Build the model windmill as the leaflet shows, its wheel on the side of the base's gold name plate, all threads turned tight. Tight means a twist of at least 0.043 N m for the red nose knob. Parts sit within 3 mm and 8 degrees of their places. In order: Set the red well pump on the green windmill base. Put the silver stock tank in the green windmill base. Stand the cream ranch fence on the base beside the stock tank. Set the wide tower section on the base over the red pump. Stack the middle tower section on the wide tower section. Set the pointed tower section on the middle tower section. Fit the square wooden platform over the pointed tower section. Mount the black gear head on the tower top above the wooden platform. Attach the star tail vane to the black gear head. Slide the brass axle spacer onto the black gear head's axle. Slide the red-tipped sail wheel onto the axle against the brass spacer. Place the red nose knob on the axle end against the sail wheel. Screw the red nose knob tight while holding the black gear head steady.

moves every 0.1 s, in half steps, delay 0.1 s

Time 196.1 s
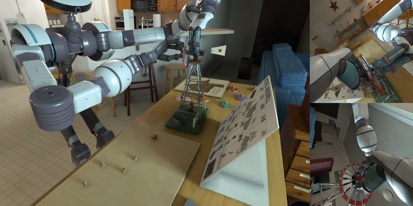C525 R533541473591502458529425559015t520535653i534572655m508569654e420565378 L548537466498600494543506590021t522464653i529423654m506423655e529529588

R501502502595502452500e534640598
R500502500595502452500e533642616
R501502502578504459500
R501504502557504471500e523574588
R500502500531504482500
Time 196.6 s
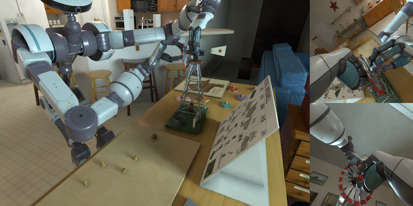C525 R533541473591501458494401486015t520535653i534572655m508569654e427595401 L548537466498600494543506590021t522464653i529423654m506422655e529529588

R500502500512502493500
hold
hold
R501502502496502502500t501507498m500497499
R501500502495502502500t501503500i500498500m500499500
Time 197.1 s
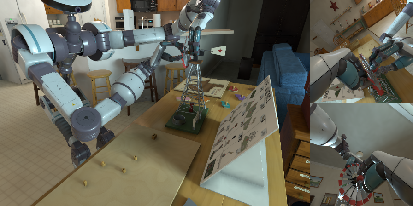C525 R533541473591500458489403477015t521535653i534572655m508569654e429600408 L548537466498600494543506590021t522464653i529423654m506422655e529529588

R501500502493500503500t500499500i500501500m500500499
R500500500491500504500m500501500
R500500500487500506500t500499500
R500500500481500511500t500499500i500501500m500501500e495474469
R501500502466500517500t500497500i500502500m500503500
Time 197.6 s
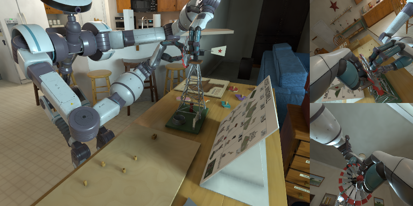C525 R533541473590500457493401486018t521534653i534574655m508571654e428598405 L548537466498600494543506590021t521464653i529423654m506422655e529529588

R500500500448500525500t500494500i500508500m500509500e482434429
R500500500428498534500t500493500i499512499m500516499e474396406
R500500500412498543500t501496500i499509500m500515500e473358398
R500500500407498547500t501499500m501507500e469358409
R498500501409498546500t501502500i500501500m501500501e464398433
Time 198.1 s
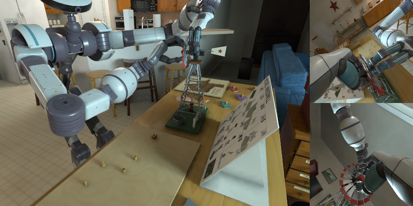C525 R534541473590499456521413545038t521527653i534585655m508588654e424576386 L548537466498600494543506590021t522464653i529423654m506422655e529529588

R498500501413498545500e469424455
R498498501414498544500t500502500e481422467
R500496500416498543500e495406478
R499498503416498543500t500501500e506392489
R501498502416500543500e518388501
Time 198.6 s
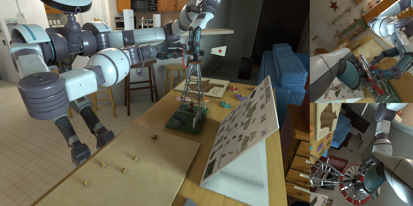C525 R534541473590499456543485589036t521530653i534586655m509586655e419552374 L548537466498600494543506590021t522464653i529423654m506422655e529529588

R500500500415500546500e533400520
R501502502413500547500e542416532
R501500502410502548500e559440550
R502500504405502548500e566418565
R500502504402502550500
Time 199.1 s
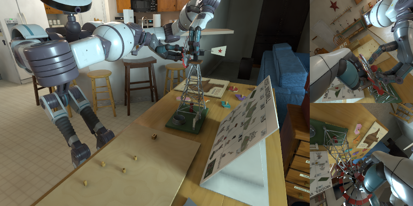C525 R534541473591499458531569565035t522530653i534586655m509586655e428529380 L548537466498600494543506590021t522464653i529423654m506423655e529529588

R499500503405504548500
R498498501424504540500
R500500500445504529500
R503500497470504515500
hold
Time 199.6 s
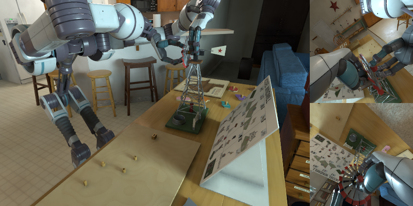C525 R533541474591500459502600503035t522530653i534586655m509586655e439500399 L548537466498600494543507590021t522464653i529423654m506423655e529529588

hold
hold
Rt500502500i500498500m500498500
Rt500505500i500495500m500494500
R500502500502500499500
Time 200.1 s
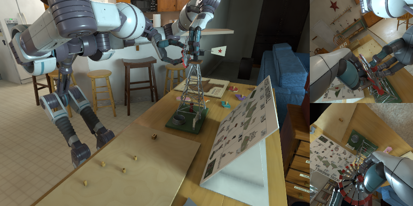C525 R533541473590500457501600502033t522531653i534585655m509585655e440499402 L548537466498600494543506590021t522464653i529423654m506422655e529529588

R500502500504500498500t500504500i500495500m500494500
R500500500504500498500t500499500i500495500m500494500
R500500500505500498500i500495500m500494500
R500500500507500497500i500495500m500494500
R500500500509500496500i500495500m500494500
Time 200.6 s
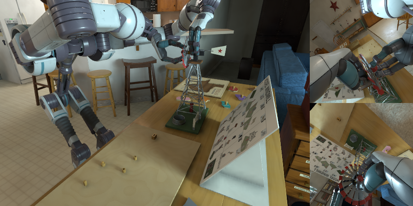C525 R533541474590500457502600505022t522533653i534577655m509575655e440500401 L548537466498600494543506590021t522464653i529423654m506423655e529529588

R500500500515500494500i500495500m500494500
R500500500523500488500i500495500m500494500 Lt501484496m500506497
R500500500541500480500t500503500i500499500m500499499
R499500498558500472500t500507499i499499499m499498498
R501498497574500465500t501511498i499498499m499497498
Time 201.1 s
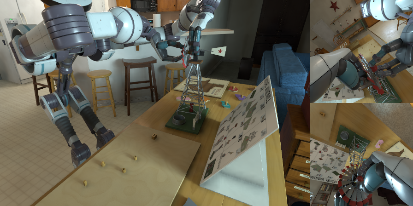C525 R533541474590501457514594530018t521532654i534572655m509570655e438508394 L548537466498600494543507590021t522464653i529423654m506423654e529529588

R499498498585498459500t501511498i499496499m499495498e452640429
R499498498589498454500i499495499e440612432
R501500497591498454500t501510498i499494498m500494498e435572441
R500500500589498454500e442568453
R500500500587498455500e452588466
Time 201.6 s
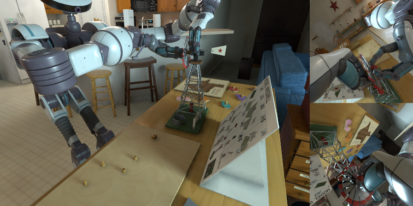C525 R534541473590501456541535584015t521535653i534572655m509569655e426535378 L548537466498600494542506590021t522464653i529423654m506423654e529529588

R500502500587498455500e467602484
R499502498587498455500e478606499
R499502498585498454500e488606512
R501504497585500454500e502592525
R502504499587500455500e522566536
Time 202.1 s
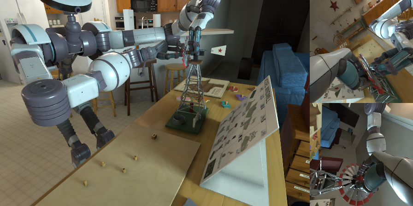C525 R533541473590502457538449577015t521535653i534572655m509569655e419559375 L548537466498600494543506590021t522464653i529423654m506423654e529529588

R501504502591500454500e534576553
R503504501595500452500e533622580
R502502499597502451500e531648606
R500504500591504454500e532636617
R501504502573504462500
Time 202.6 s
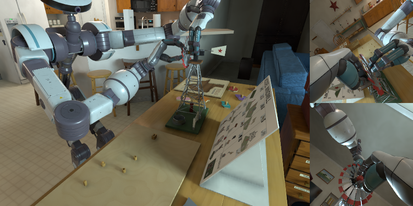C525 R533541473591502459505400507015t521535653i534572655m509569655e425585392 L548537466498600494543506590021t521464653i529423654m506423654e529529588

R501504502550504474500e520562576
R500504500525502487500
hold
hold
R503502501500502500500
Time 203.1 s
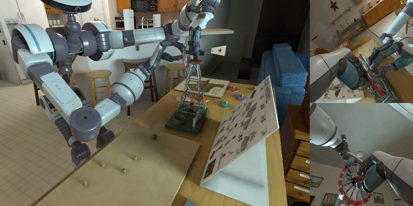C525 R533541473591500458489403476015t521535653i534572655m509569655e429600407 L548537466498600494543506590021t521464653i529423654m506422654e529529588

Rt501506499i499496499m500497499
R501502502496500502500t500501500i500499500m500499500
R501502502495500502500t500499500i500501500m500501500
R503502501493500503500
R503500501490500507500t500499500i500501500
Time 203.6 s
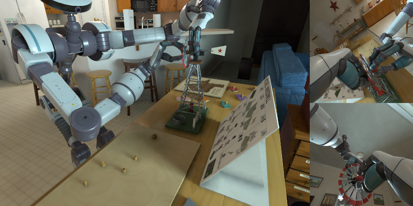C525 R533541473591500458490403479018t521534654i534574655m509571656e429599407 L548537466498600494543506590021t521464653i529423654m506422654e529529588

R501500502484500509500t500499500m500501500
R500500500476500510500t500496500i500503500m500504500e494472466
R500500500462500517500t500494500i500510499m500510499
R500500500446500526500t500493500i499512499m500517498e483426427
R500498500425500537500t500496500i500509500m500512499e476388406
